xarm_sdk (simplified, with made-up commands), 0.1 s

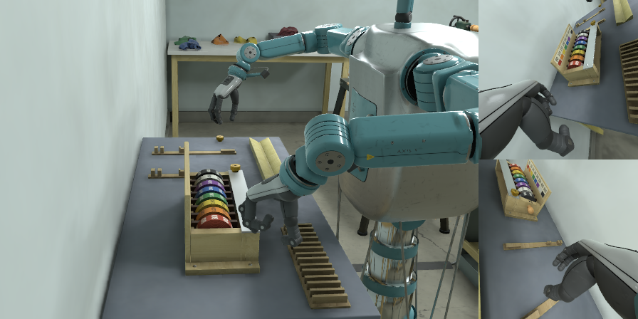R 431 -437 143, 0 0 -100, 81 59 0, 41, tips 15 19 124, 24 75 125, 7 75 126. L 406 444 174, 0 0 -100, -73 68 0, 30, tips 16 -15 107, 16 -78 108, 6 -44 74. Base. Camera 531 1236 601, -8 -94 -34, -100 8 3
right.set_servo_cartesian([430.6, -437.4, 142.9, -179.9, -0.4, 126.3])
right.set_gripper_position(363)
right.move_thumb(14.7, 18.9, 124.1)
right.move_index(24.2, 74.9, 125.3)
right.move_middle(6.7, 74.9, 125.6)
left.set_servo_cartesian([406.2, 443.8, 173.8, 179.9, -0.1, -133.1])
left.set_gripper_position(267)
left.move_thumb(15.8, -15.5, 107.1)
left.move_index(16.2, -77.6, 107.7)
left.move_middle(6.3, -43.7, 73.8)
base.move(0.0, 0.0, 0.0)

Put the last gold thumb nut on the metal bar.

right.set_servo_cartesian([432.2, -492.7, 142.9, -179.8, 0.3, 119.8])
right.set_gripper_position(364)
right.move_thumb(14.8, 18.6, 124.1)
right.move_index(24.1, 74.9, 125.2)
right.move_middle(5.9, 74.7, 125.6)
left.set_servo_cartesian([406.3, 443.8, 173.8, 179.9, -0.1, -133.1])
left.set_gripper_position(264)
left.move_thumb(15.8, -15.4, 107.1)
left.move_index(16.1, -77.7, 107.7)
left.move_middle(6.6, -43.4, 73.3)
base.move(0.0, 0.1, 0.0)
